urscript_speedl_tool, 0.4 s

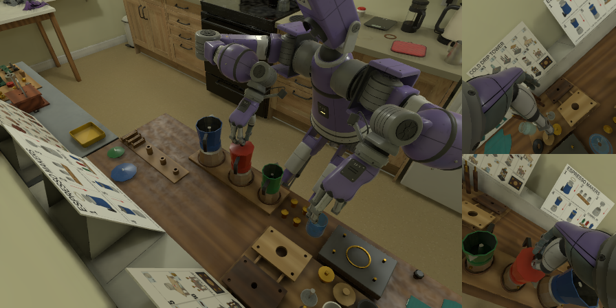R 41 622 712, 0 100 -7, -71 -4 -71, 14, tips 16 31 124, 24 56 125, 6 63 126, -11 43 55. L 225 529 378, 0 100 0, 81 0 59, 93, tips 15 7 125, 24 -101 125, 6 -101 125, -10 -40 66. Base. Camera 832, 0 70 72, 100 0 0

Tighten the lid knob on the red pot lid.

speedl(in_tool([0.002, 0.001, -0.007, 0.01, 0.00, 0.07]), a=5) # right
rq_move(254) # right
set_thumb([0.000, 0.000, 0.000]) # right
set_index([0.000, 0.000, 0.000]) # right
set_middle([-0.002, -0.001, 0.001]) # right
set_ring([0.000, 0.000, 0.000]) # right
speedl(in_tool([0.000, 0.000, 0.000, 0.00, 0.00, 0.00]), a=5) # left
rq_move(7) # left
set_thumb([0.000, 0.000, 0.000]) # left
set_index([0.000, 0.000, 0.000]) # left
set_middle([0.000, 0.000, 0.000]) # left
set_ring([0.000, 0.000, 0.000]) # left
set_base([0.000, 0.000, 0.000])
